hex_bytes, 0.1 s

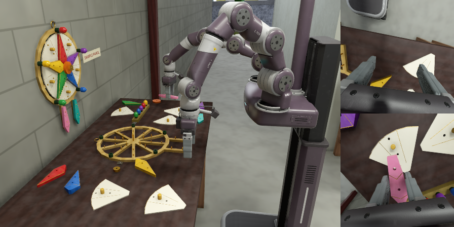R -13 542 1645, 0 100 0, -46 0 -89, 37. L 60 495 895, 0 100 0, -19 0 -98, 94. Base. Camera 642, -1 37 93, 100 2 0

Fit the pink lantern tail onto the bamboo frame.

8018087FE800800800A6D7FF8088048008008000008979317AD
